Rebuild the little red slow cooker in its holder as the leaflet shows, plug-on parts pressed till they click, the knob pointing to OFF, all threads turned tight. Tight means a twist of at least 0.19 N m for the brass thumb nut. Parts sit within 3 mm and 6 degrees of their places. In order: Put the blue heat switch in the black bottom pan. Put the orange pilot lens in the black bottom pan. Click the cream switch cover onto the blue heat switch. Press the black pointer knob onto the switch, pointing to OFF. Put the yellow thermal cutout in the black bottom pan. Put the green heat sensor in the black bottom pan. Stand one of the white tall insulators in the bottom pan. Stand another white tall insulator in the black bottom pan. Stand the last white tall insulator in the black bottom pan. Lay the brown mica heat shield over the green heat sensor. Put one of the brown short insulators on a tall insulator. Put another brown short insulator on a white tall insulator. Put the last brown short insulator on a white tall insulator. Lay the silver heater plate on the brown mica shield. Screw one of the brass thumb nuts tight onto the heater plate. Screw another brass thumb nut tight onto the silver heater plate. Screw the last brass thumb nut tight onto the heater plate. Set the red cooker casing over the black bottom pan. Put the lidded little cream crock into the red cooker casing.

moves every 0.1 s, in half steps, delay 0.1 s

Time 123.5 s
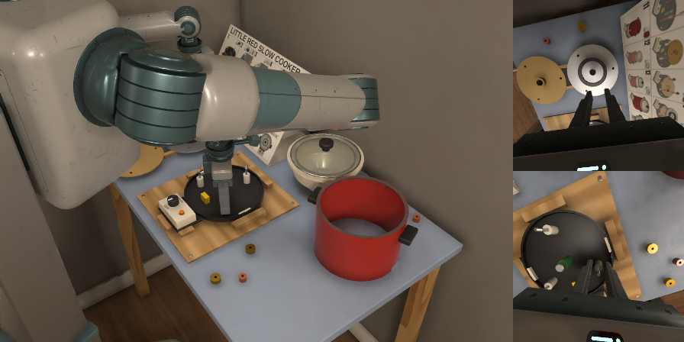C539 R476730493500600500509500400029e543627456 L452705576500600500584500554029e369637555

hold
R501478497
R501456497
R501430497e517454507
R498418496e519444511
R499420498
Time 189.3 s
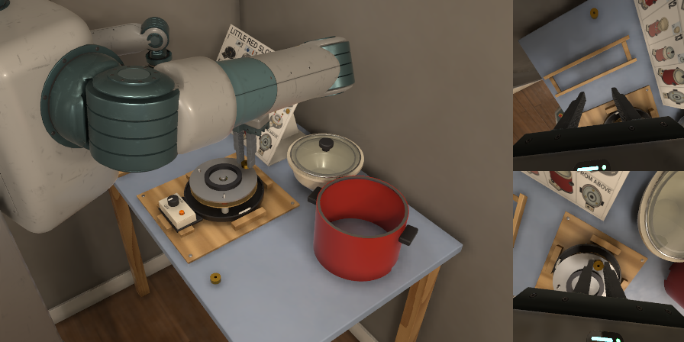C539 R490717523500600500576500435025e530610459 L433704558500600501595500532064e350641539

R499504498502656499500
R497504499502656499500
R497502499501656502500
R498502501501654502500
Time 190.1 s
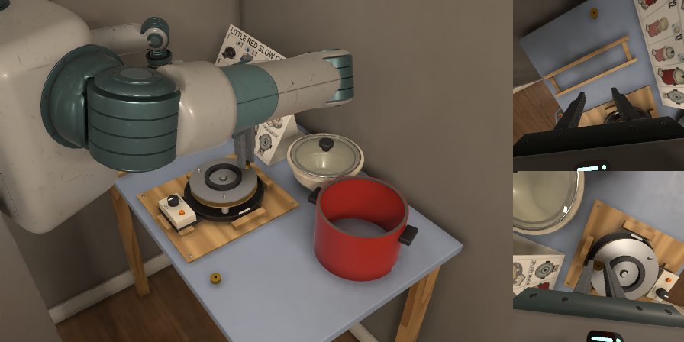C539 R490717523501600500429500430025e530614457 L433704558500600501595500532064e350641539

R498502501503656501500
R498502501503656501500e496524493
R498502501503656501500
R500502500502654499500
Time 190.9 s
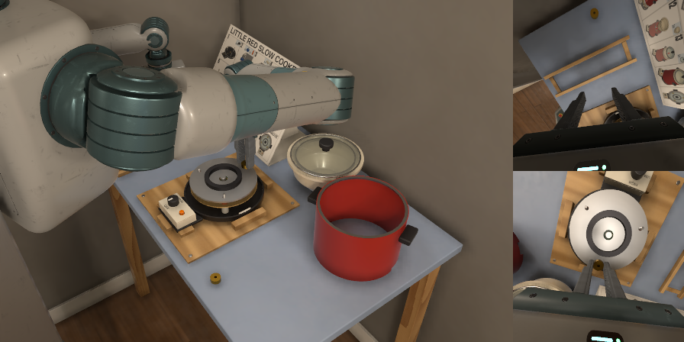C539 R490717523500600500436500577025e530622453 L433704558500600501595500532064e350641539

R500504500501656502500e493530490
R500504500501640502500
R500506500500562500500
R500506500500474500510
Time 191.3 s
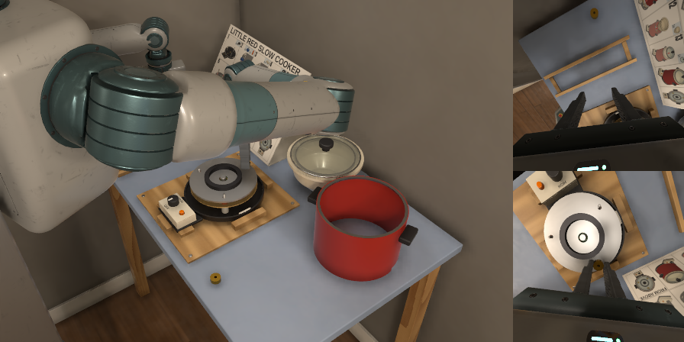C539 R490717523500600500513500599024e530626451 L433704558500600501595500532064e350641539

R500506500500402500508
R500504500500366500500
R501498497502352499500
R500496496502346499500
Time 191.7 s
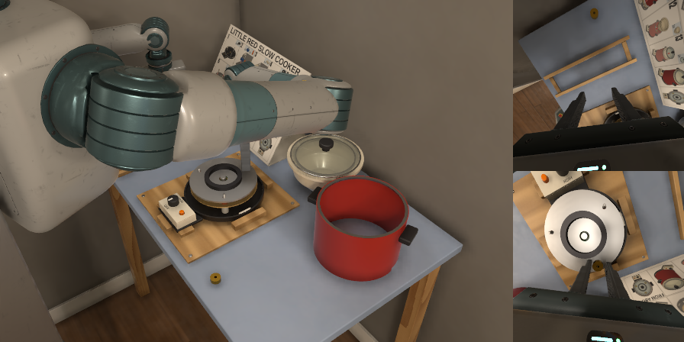C539 R490718523500600500486500599032e530625452 L433704558500600500595500532064e350641539

R500496496500346500500
R501498497500346500500
R500496500500346500500
R501498497500346500500e498474514
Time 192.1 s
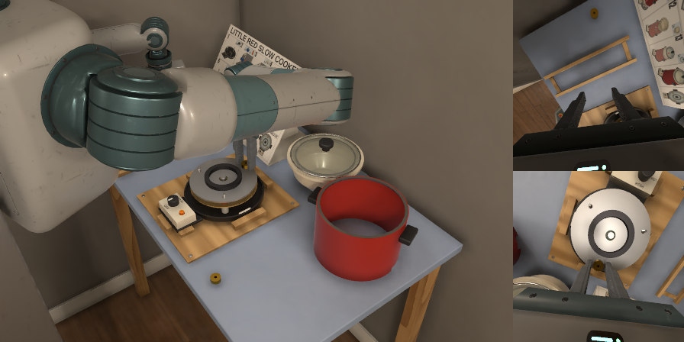C539 R490718523501600500424500565032e530621454 L433704558500600501595500532064e350641539

R501498497500346500500
R501498497500346500500
R499498494498344501500
R500498491498344501500
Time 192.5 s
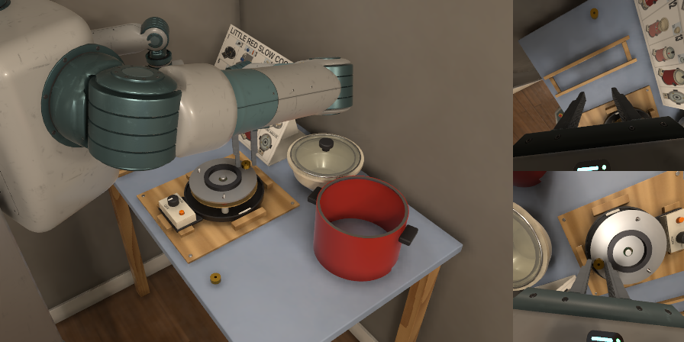C539 R490718524501600501403501478032e530617456 L433704558500600500595500532064e350641539

R501498488497344499500
R502498490498346501500
R501498493497346499500
R504500491497346499500
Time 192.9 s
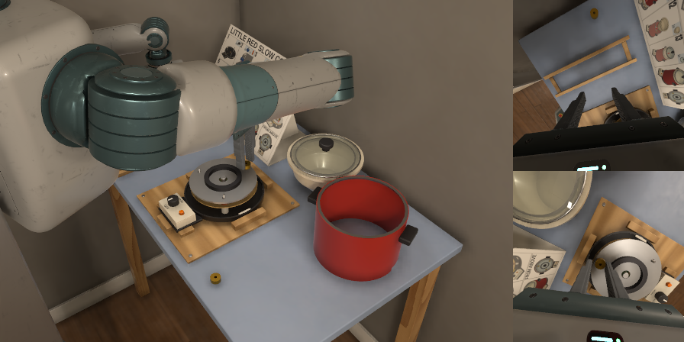C539 R489717524500600501451501413032e530614457 L433704558500600501595500532064e350641539

R503500496500344500500
R501500497500344500500e493484513
R499498498500344500500
R499498498500360500500
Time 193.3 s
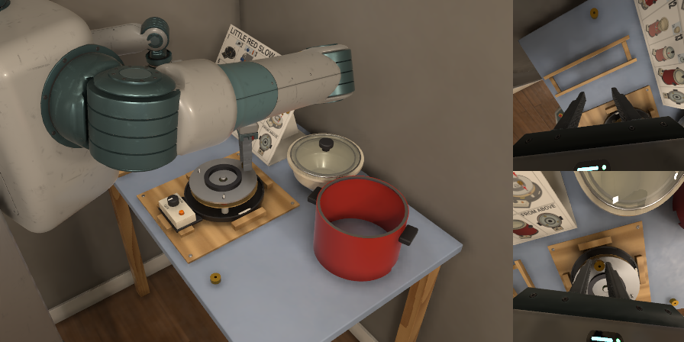C539 R490718523500600500531500405032e530612458 L433704558500600500595500532064e350641539

R499498498500438500500
R501500497500528500487
R501498497500600500500
R497498499500636500500
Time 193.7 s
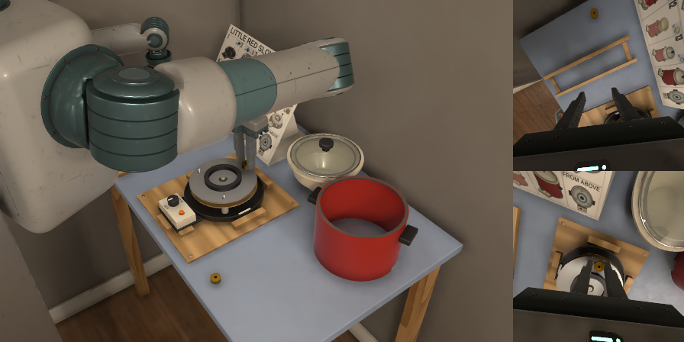C539 R490718523500600500570500429024e530610459 L433704558500600501595500532064e350641539

R497498499500650500500
R497498499502654499500
R497498499502654499500
R500498500502654499500e499516494
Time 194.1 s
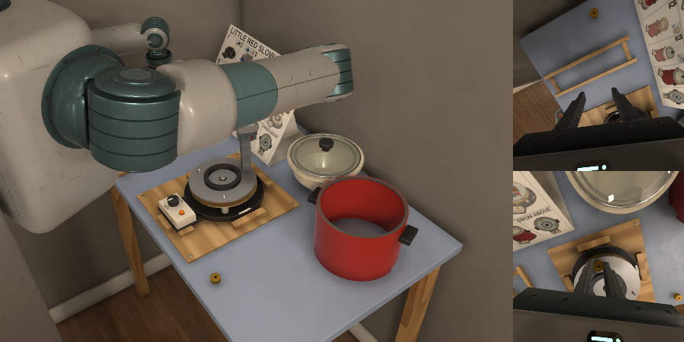C539 R490718523500600499503499400023e530613458 L433704558500600501595500532064e350641539

R500498500503656501500
R500498500503656501500
R498498501503656501500
R498498501503656501500
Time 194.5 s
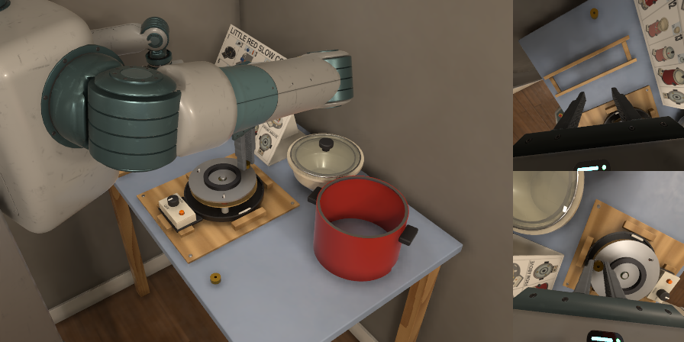C539 R490718522500600499429500430023e530615457 L433704558500600501595500532064e350641539

R499498503503656501500
R499498503502656499500
R499498503502656499500e496520493
R499498503502660499500
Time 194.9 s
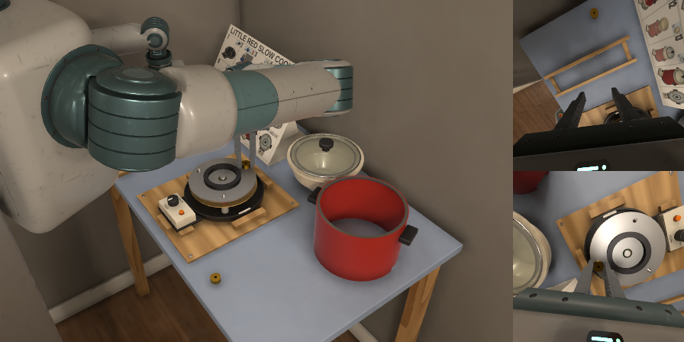C539 R490718522500600499400500503023e530618455 L433704558500600501595500532064e350641539

R501498502502656499500
R501498502502656499500
R501498502502656499500
R501498502502656499500
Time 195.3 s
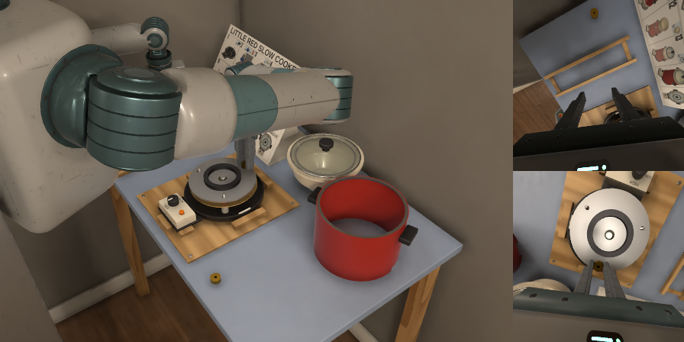C539 R489718523500600499436501577023e530622454 L433704558500600501595500532064e350641539

R501498502502656499500
R502498499502648499500
R502498499502610499500
R502498499502566499500
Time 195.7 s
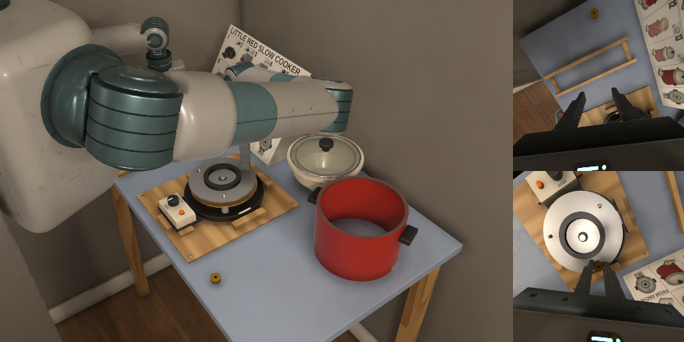C539 R489718523500600499513501599023e530627452 L433704558500600500595500532064e350641539

hold
hold
hold
hold
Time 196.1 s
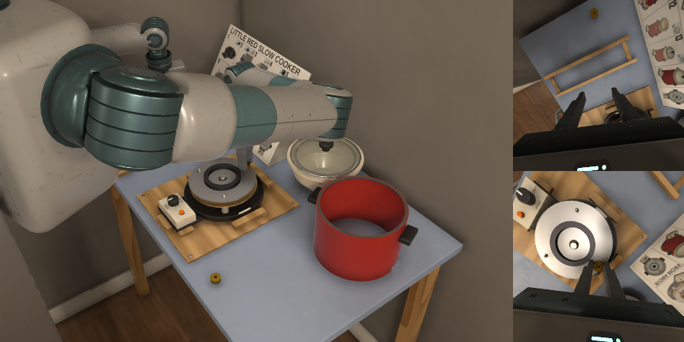C539 R489718523500600500540500591023e529628451 L433704558500600501595500532064e350641539

R502498499502454499510
R502498499502408499500e502476513
R501498497500368500500
R498496496500352500500
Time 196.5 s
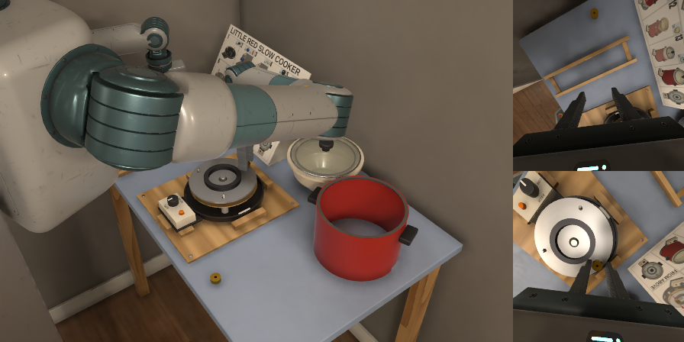C539 R490718523500600500524500597033e529627451 L433704558500600500595500532064e350641539

R500496496500348500500
R501496497500346500500
R501498497500346500500
R499498498500346500500
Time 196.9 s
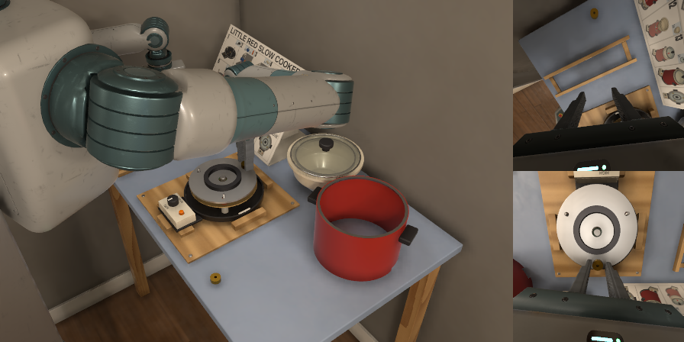C539 R490718523500600500447500585033e530622453 L433704558500600501595500532064e350641539

R499498498500346500500
R500498496500346500500
R500498496500346500500
R501498497500346500500
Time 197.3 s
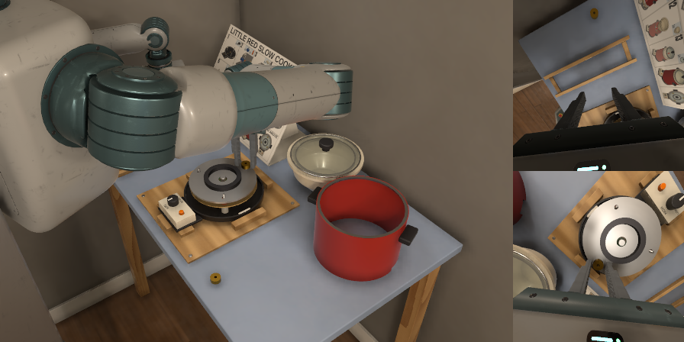C539 R489718523501600500404501529033e530619455 L433704558500600500595500532064e350641539

R500498496500346500500e497476513
R500500491498346501500
R503500487497344499500
R502498490498344501500
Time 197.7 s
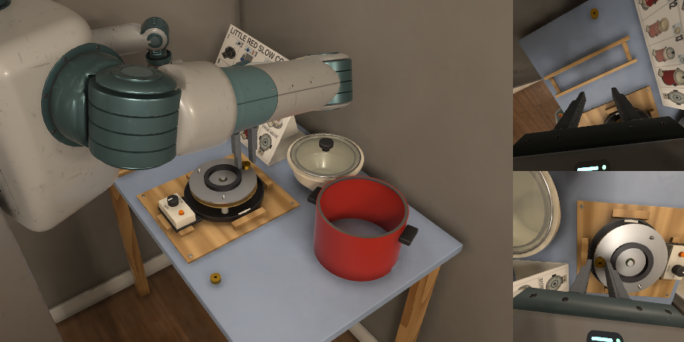C539 R489718524500600501420501440033e530615457 L433705558500600500595500532064e350641539

R502498495499344498500
R508498489498344496500
R515502486499338494500
R508502494498340496500
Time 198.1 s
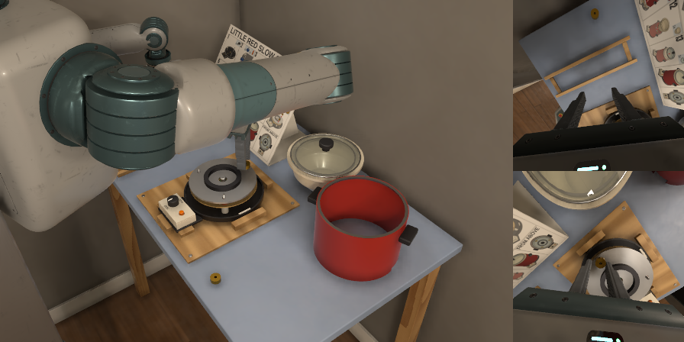C539 R488718524499600501477501403033e530613457 L433704558500600500595500532064e350641539

R500498500499342498500
R498496501499358498500
R497496499500436500500
R500498496500526500486
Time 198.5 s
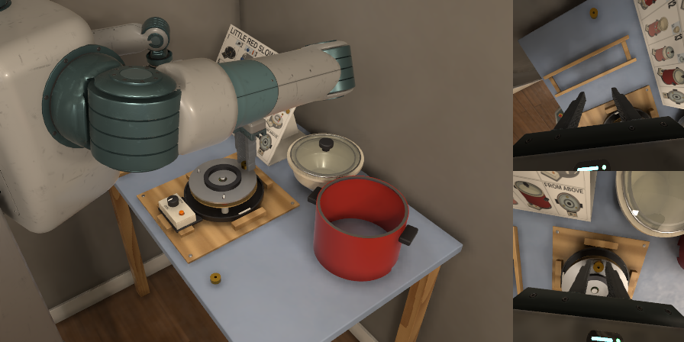C539 R490718523500600500566500424033e530611459 L434704558500600501595500532064e350641539

R502498495500598500500e497508499
R502498495500634500500
R499498498500648500500
R497498499500654500500
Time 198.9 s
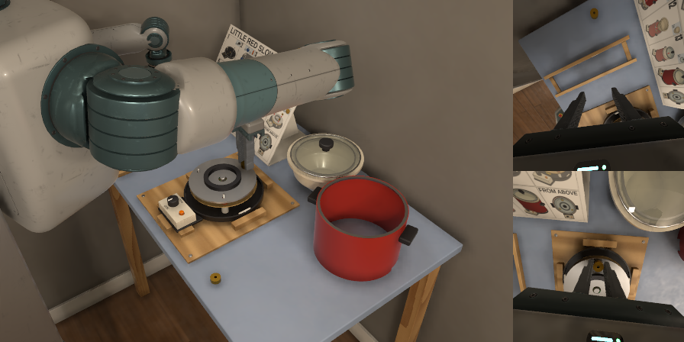C539 R490718523500600500543500410025e530611458 L433704558500600501595500532064e350641539

R497498499500654500500
R497498499503654501500
R498498501503654501500
R498498501503654501500e501518493
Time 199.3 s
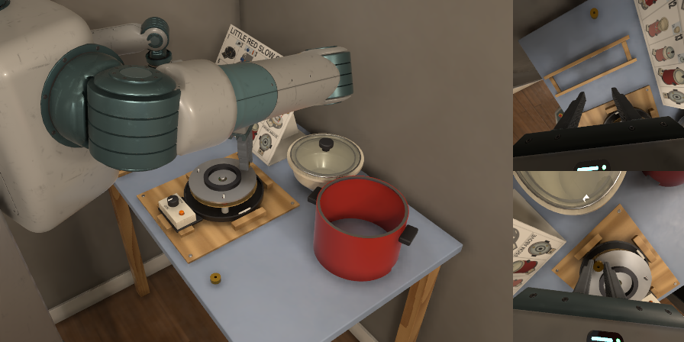C539 R490718523501600499463500407025e530614457 L433704558500600501595500532064e350641539

R498498501503656501500
R500498500502656499500
R500498500502656499500
R500498500502654499500
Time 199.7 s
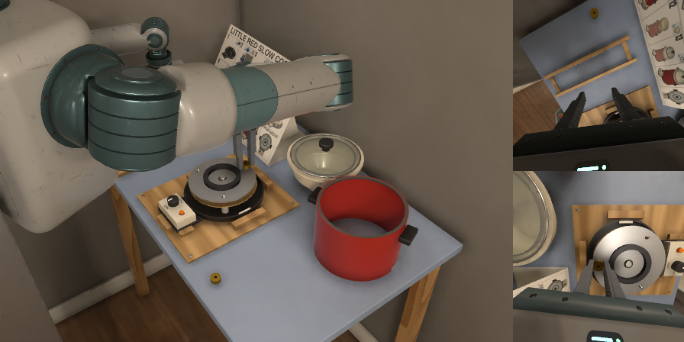C539 R489718523500600500406500465023e530616456 L433704558500600500595500532064e350641539

R501498502502654499500
R501498502503658501500
R503498501503656501500e498522492
R503498501502656499500
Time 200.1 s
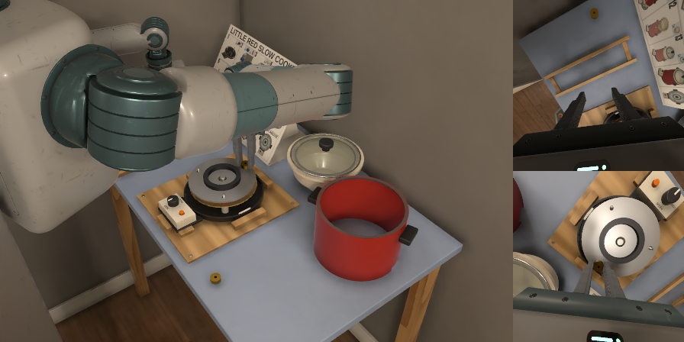C539 R489718523500600499411501545023e530620454 L433704558500600501595500532064e350641539

R503498501502654499500
R503498501502654499500
R503498501502654499500
R503498501502640499500
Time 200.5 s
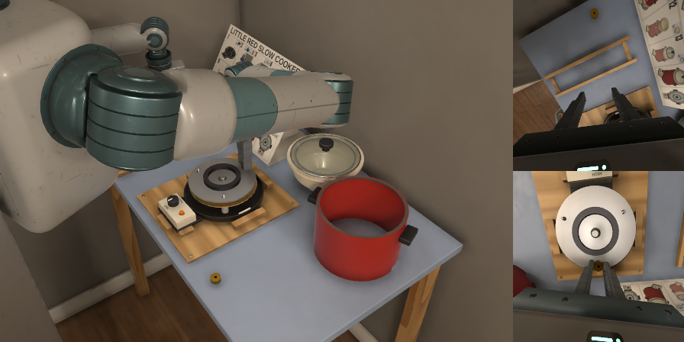C539 R489718523500600499473500596023e530623453 L433704558500600501595500532064e350641539

R503498501502564499500
R504498498502474499510
R504498498502402499500
R502498499502364499500
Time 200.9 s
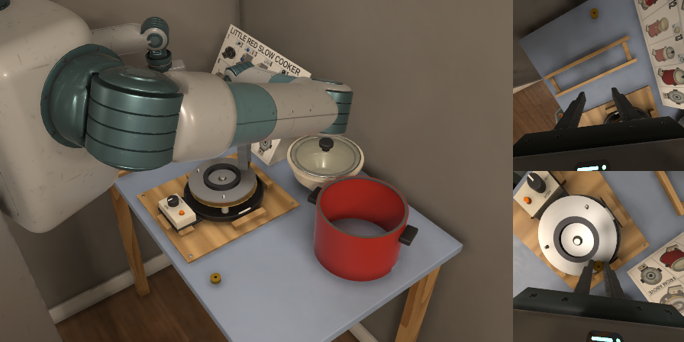C539 R489718523500600500519500598032e530626452 L433704558500600501595500532064e350641539

R501498497500350500500
R501496497500346500500e501468515
R501496497500346500500
R501496497500346500500
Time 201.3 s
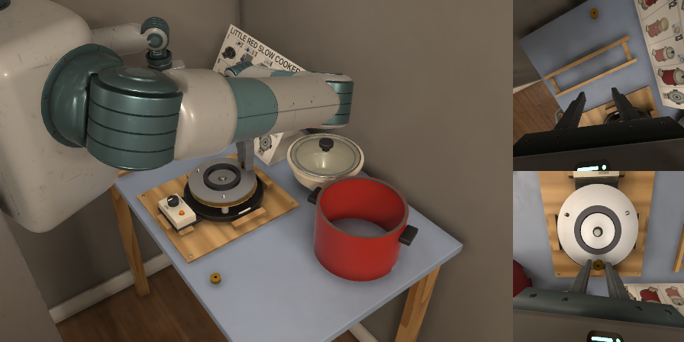C539 R490718523500600500447500585033e530623453 L433704558500600500595500532064e350641539

R501498497500346500500
R501498497500346500500
R501498497500346500500
R500498496500346500500
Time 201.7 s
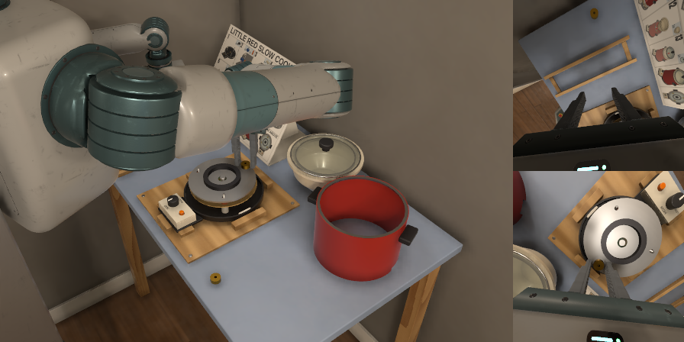C539 R490718523500600500404500528033e530618455 L433704558500600500595500532064e350641539

R498498496500346500500
R501498493498346501500
R501498488497344499500
R501498493498344501500
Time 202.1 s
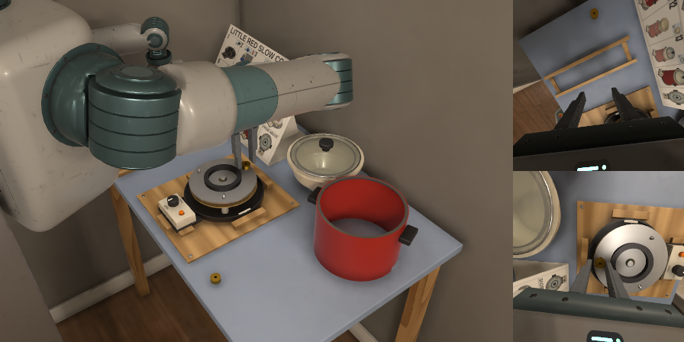C539 R489718524500600501420501440033e530615456 L433705558500600500595500532064e350641539

R500498496500344500500e492482515
R506500490498344496500
R507502492499344498500
R506502495499344498500
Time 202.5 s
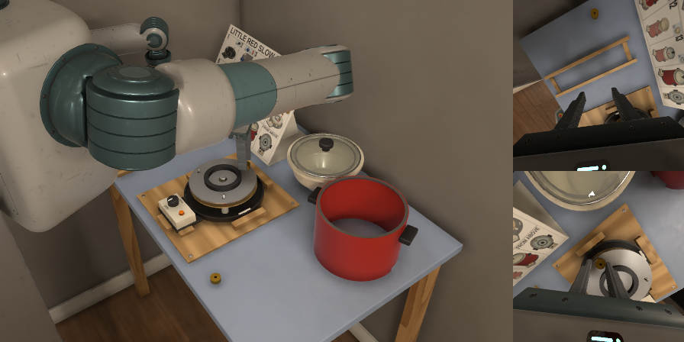C539 R489718523500600501490501401033e530612458 L433704558500600500595500532064e350641539

R502498499500344500500
R498496501500352500500
R499496498500392500500
R498498496500436500500
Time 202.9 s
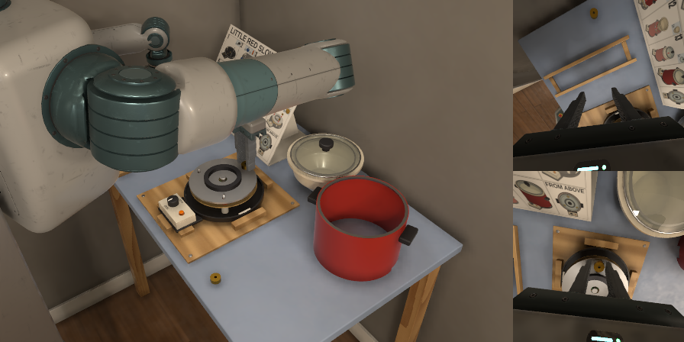C539 R490718523500600500566500425033e530610459 L433704558500600500595500532064e350641539

hold
R501498497
hold
hold
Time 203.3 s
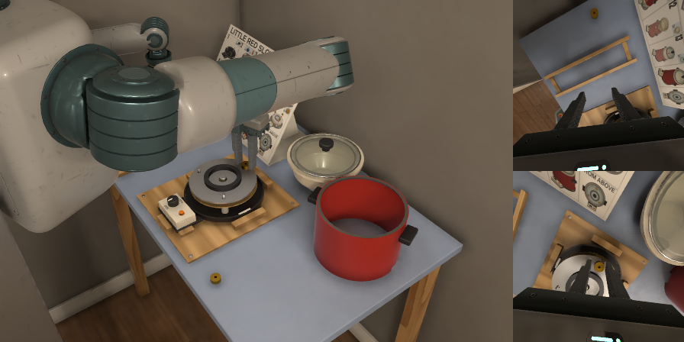C539 R489718523500600500584500447033e530610459 L433704558500600500595500532064e350641539

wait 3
R500498496
R502498495
hold
hold
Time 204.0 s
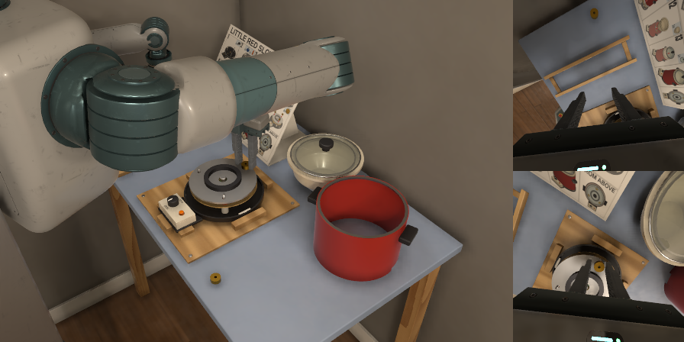C539 R490718523500600500585500447033e530610459 L433704558500600500595500532064e350641539

hold
hold
R501498497500546500486
R501498497500592500500
R500498496500630500500
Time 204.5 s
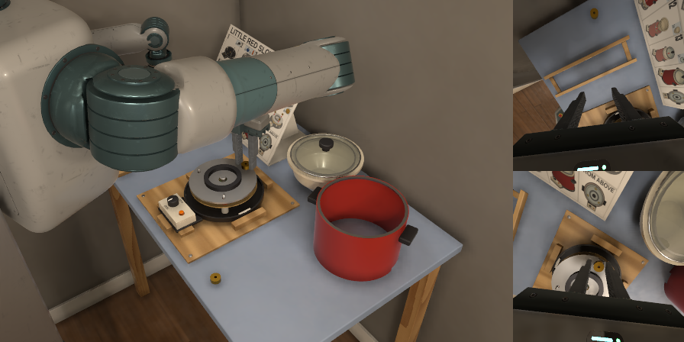C539 R490718523500600500584500446033e530610459 L433704558500600500595500532064e350641539

R496498497500646500500
R496498497500652500500e496512500
R497498499500654500500
R497498499500654500500
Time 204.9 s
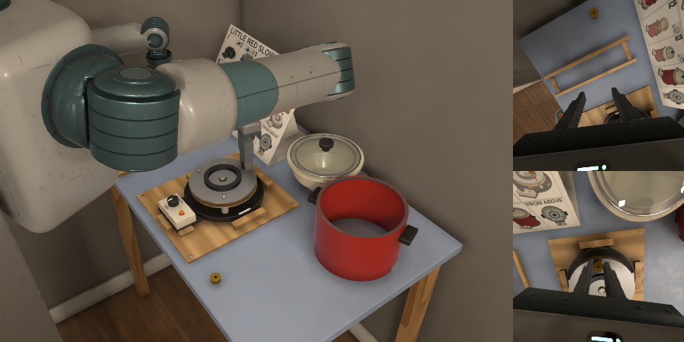C539 R490718522500600500524500403025e530612458 L433704558500600501595500532064e350641539

R496498500503654501500
R496498502503654501500
R496496502503656501500
R496496502503656501500
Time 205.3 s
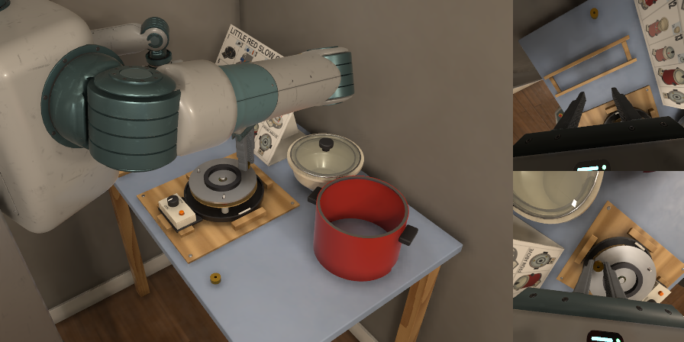C539 R490718522501600499454500411025e530614457 L433704558500600501595500532064e350641539

R498496501502656499500
R501496502502654499500
R501496502502654499500
R500496504504658500500e500520491
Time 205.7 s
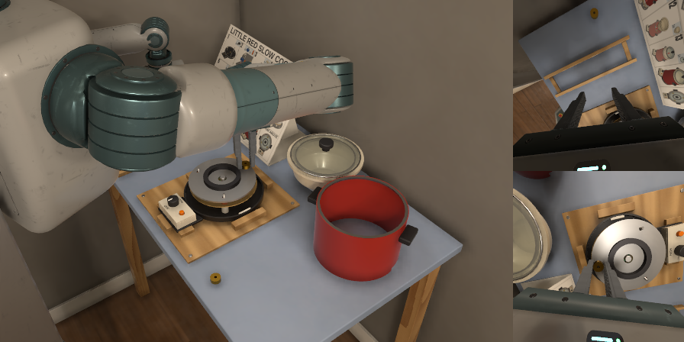C539 R490718522500600499401500484025e530617456 L433704558500600501595500532064e350641539

R500498513508670498500
R503502510507670496500
R506502508505664497500
R508500507504660498500
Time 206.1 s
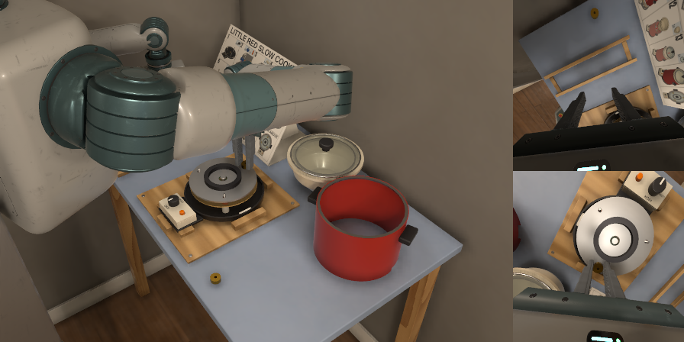C539 R489717522500600498421501561023e530620454 L433704558500600501595500532064e350641539

R508500503504656498500
R507500501501654497500
R509500500501640497500e494522492
R508500498501564497500
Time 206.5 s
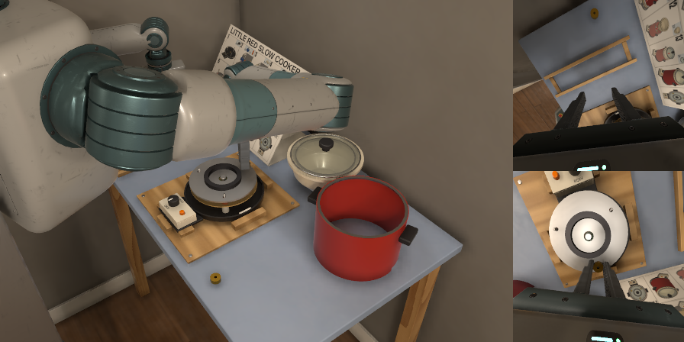C539 R488718523499600500493500600023e530625452 L433704558500600500595500532064e350641539

R509500495501476497510
R506500495501406497500
R502500495499370498500
R501496497500356500500
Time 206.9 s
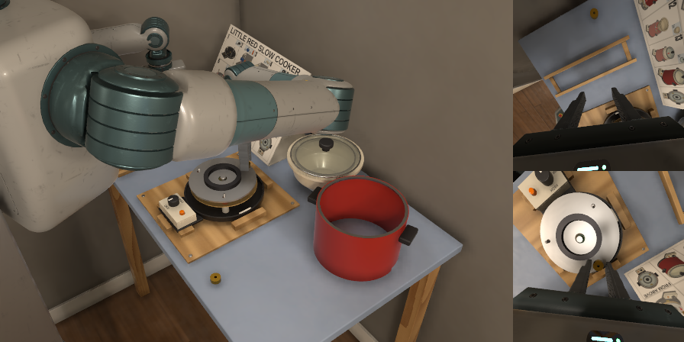C539 R490718523500600500505500600033e530625452 L433704558500600500595500532064e350641539

R499496498500350500500
R501498497500350500500
R499498498500350500500
R501498497500350500500
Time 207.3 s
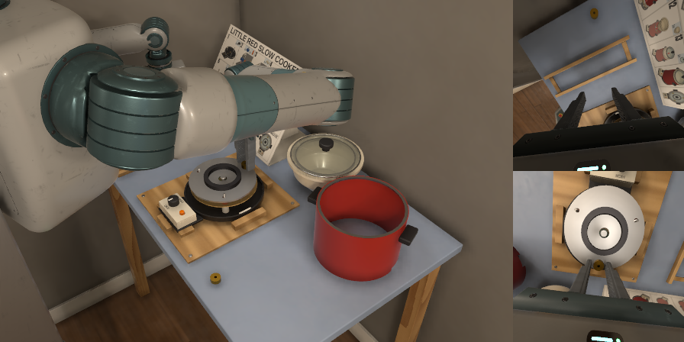C539 R490718523500600500441500581033e531621453 L433704558500600500595500532064e350641539

R501498497500350500500
R501498497500348500500e497474515
R501498497500348500500
R500498496500350500500
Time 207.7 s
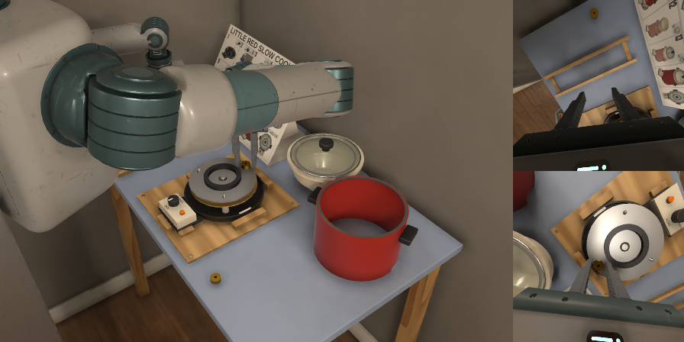C539 R490718523500600501400500503033e531618455 L433704558500600500595500532064e350641539

R500498491497350499500
R502498486497348499500
R502498486497348499500
R500498491498348501500
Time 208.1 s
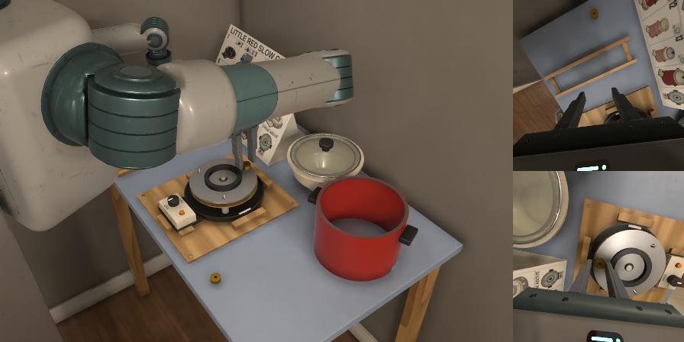C539 R490718524500600501429501430033e530614457 L433704558500600500595500532064e350641539

R503500489497348499500
R504500494499348498500
R503500496499348498500
R500498500499348498500
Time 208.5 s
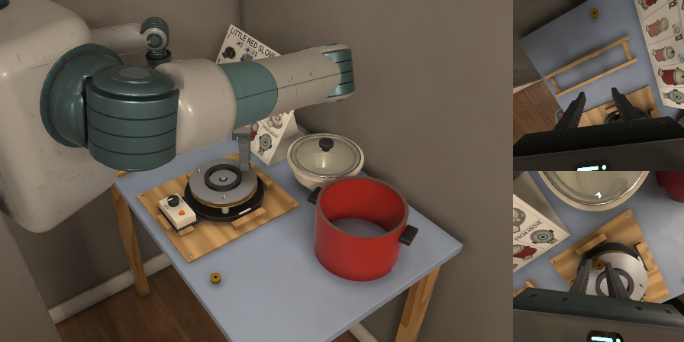C539 R490718523500600500502500400033e530612457 L433704558500600501595500532064e350641539

R499498498500348500500
R499498498500350500500
R500498496500364500500
R500498496500440500500e495492507
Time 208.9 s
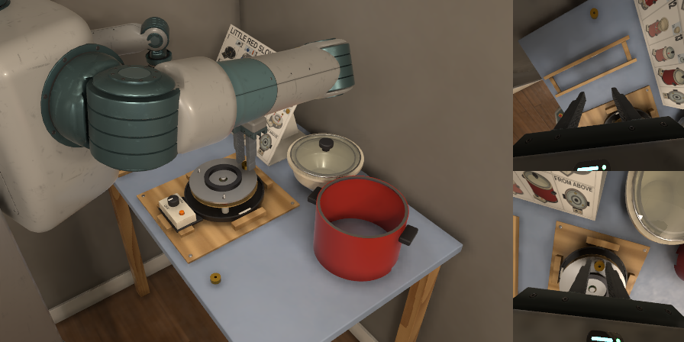C539 R490718523500600500574500433033e530610459 L433704558500600500595500532064e350641539

R501498497500526500486
R501498497500596500500
R499498498500632500500
R499498498500644500500
